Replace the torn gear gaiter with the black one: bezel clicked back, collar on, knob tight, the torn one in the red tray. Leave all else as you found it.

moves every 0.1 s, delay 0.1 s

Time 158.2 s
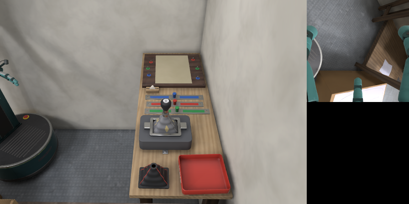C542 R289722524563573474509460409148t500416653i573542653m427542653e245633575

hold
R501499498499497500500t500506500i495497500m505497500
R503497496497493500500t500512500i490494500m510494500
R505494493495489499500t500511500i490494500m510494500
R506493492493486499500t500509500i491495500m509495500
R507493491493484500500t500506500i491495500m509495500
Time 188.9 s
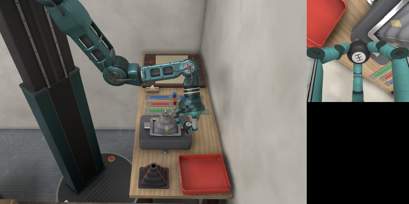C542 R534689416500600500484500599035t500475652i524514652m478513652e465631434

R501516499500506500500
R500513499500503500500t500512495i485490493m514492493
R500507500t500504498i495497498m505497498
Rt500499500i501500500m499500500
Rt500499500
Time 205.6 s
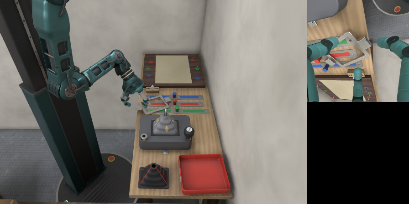C542 R480696467522597513432505573079t500452652i541524652m458524653e414639421

R519460472502513494500
R521462469500513497500
R523466467498513499500
R525471464497510500500
R527478462496506501500
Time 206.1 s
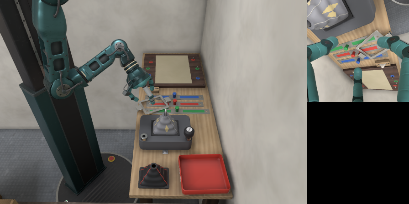C542 R492676449529595508450508586079t500452652i541524652m458524653e412640427

R528495461495503506500
R527513463494501512500
R521530473496500516500
R514541484499500516500
R507542493500500513500
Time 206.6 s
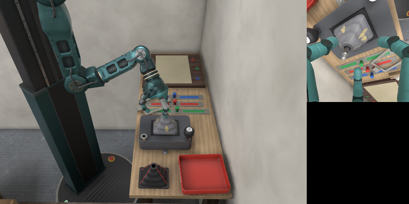C542 R504685432507600501451503587079t500452652i541524652m458524653e428641435

R502536498499500508500
R499527500
R499519500500500501500
R500511500500500500500
hold
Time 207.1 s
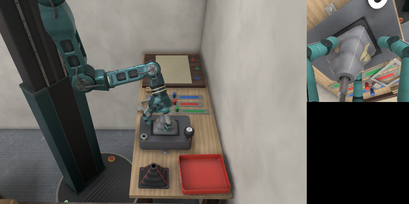C542 R505699432500600500451500587079t500452652i541524652m458524653e431641435

hold
Rt500503500i498499500m503499500
Rt500508500i493496500m507496500
Rt500512500i490494500m511494500
Rt500502500i497498500m504498499
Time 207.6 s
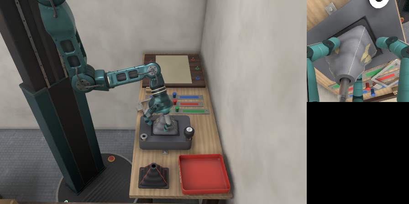C542 R505699432500600500451500587068t500458653i536521652m462522653e431641435

Rt500505499i494497499m508495498
Rt500509497i491495497m513492496
Rt500511497i490494497m514492496
R499500500t500514497i490494497m516491496
Rm516491496
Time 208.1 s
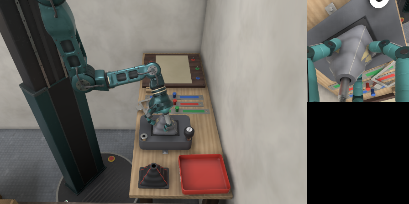C542 R505699432500600500451500587058t500458652i524514649m463521652e431641435

hold
Ri499499500
R499498500
R499491500
R499481500
R499470500
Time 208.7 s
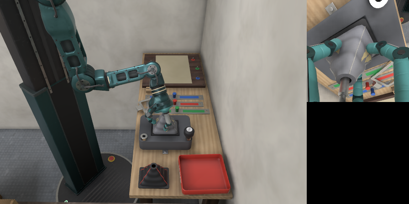C542 R504696432500600500451500587056t500459652i522513649m463521652e431641435

R500462500
R501455499
R503450498
R507450492
R512456483500499500500
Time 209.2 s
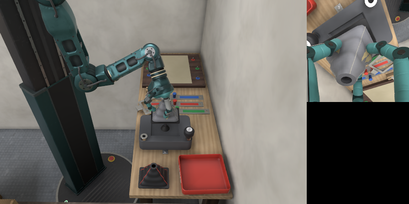C542 R505675431500600500451500587056t500459652i522513649m463521652e435641436

R520474471
R527493461500499501500
R529510458500499501500
R528521460500498500500
R526527462
